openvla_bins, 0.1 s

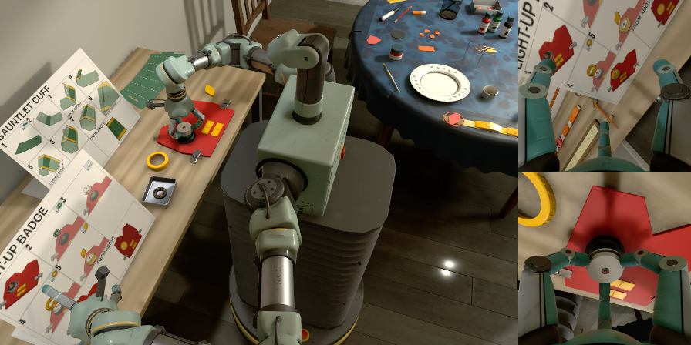R -252 -146 1436, 2 62 79, 44 -71 55, 46, tips 0 -32 135, 27 16 134, -26 15 133. L -382 293 912, -60 7 80, 73 -36 58, 142, tips 0 82 147, 71 -41 147, -71 -41 147. Base. Camera 1876, -1 -62 -78

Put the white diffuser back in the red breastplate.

128 130 130 128 128 128 56 128 128 128 128 128 128 128 128 128 128 128 128 128 128 128 255 128 128 128 128 128 128 128 128 128 128 128 128
